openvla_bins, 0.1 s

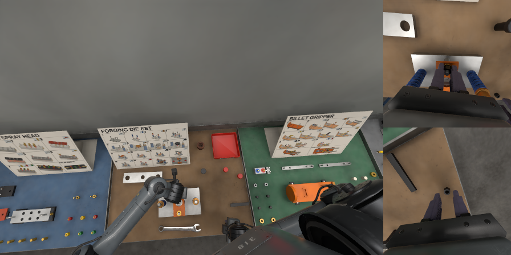R 180 484 824, 0 36 93, -13 92 -36, 30. L -68 326 845, 0 36 93, 100 7 -3, 18. Base. Head -29 69. Camera 995, 0 -36 -93

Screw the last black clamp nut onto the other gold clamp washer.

128 129 130 128 131 136 82 128 128 128 128 144 169 1 128 128 128 128 128
